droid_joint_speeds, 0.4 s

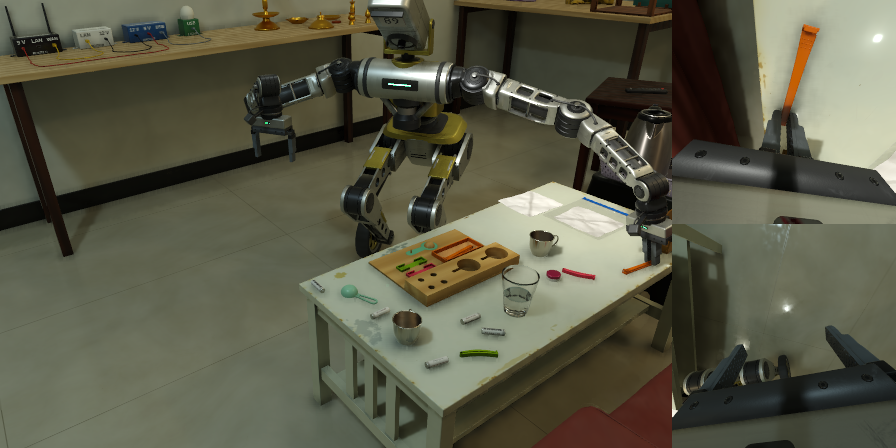R joints 58 57 -41 112 81 -116 46, 403 -290 208, 0 0 -100, 0 -100 0, 110. L joints 45 77 -69 36 90 -64 101, 276 760 17, -8 23 -97, -64 -76 -12, 10. Torso joints 20. Base. Camera 1695 554 780, -79 -39 -47, -43 90 -3

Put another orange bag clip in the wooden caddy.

[0.00, 0.00, 0.00, 0.00, 0.00, 0.00, 0.00, 0.00, 0.06, 0.09, 0.02, 0.14, -0.05, -0.09, 0.02, 0.94, 0.000, 0.000, 0.000, 0.000]
